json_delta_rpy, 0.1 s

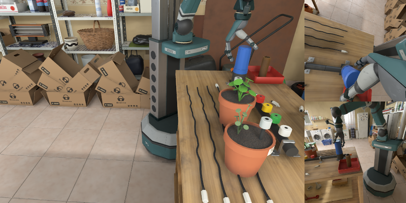R 602 -155 985, 57 20 -80, -75 -26 -60, 92, tips 15 -7 124, 22 99 126, 4 99 126. Base. Camera 1096 -966 1249, -72 49 -50, 57 82 -1

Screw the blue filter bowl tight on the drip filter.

{"arm": {"position": {"x": 0.0, "y": 0.0, "z": 9.5}, "grip": 0.94}}
